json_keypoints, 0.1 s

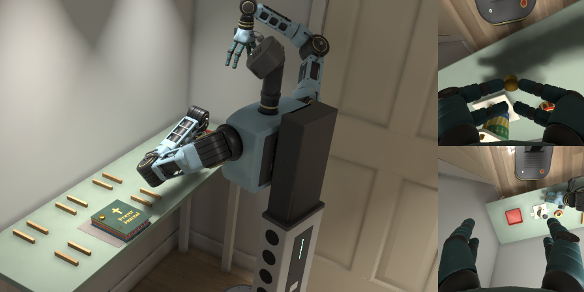R 406 -272 415, 0 0 -100, 0 100 0, 112, tips 19 -66 131, 19 66 131, -19 66 131, -19 -66 131. L 394 -12 40, 9 -2 -100, 18 98 0, 16, tips 19 16 108, 19 -16 108, -19 -11 105, -19 11 105. Base. Camera -856 1266 1104, 58 -66 -48, -72 -69 8
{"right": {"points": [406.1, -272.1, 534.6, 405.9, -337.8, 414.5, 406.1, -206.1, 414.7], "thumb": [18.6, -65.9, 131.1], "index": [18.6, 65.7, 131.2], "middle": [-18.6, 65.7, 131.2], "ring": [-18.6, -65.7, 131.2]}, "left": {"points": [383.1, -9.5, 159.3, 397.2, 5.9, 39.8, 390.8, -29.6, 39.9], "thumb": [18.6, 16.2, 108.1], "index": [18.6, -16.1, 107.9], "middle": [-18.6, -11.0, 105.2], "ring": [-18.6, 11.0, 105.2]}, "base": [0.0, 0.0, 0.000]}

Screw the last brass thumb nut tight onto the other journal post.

{"right": {"points": [406.0, -271.0, 534.9, 405.8, -336.9, 414.9, 405.9, -205.2, 414.8], "thumb": [18.6, -65.8, 131.2]}, "left": {"points": [364.5, 61.1, 173.5, 375.2, 71.2, 53.9, 374.9, 50.1, 54.0], "thumb": [18.6, 12.7, 106.3], "index": [18.6, -11.2, 105.0], "middle": [-18.6, -10.6, 105.1], "ring": [-18.6, 10.6, 105.0]}, "base": [0.0, 0.1, 0.000]}
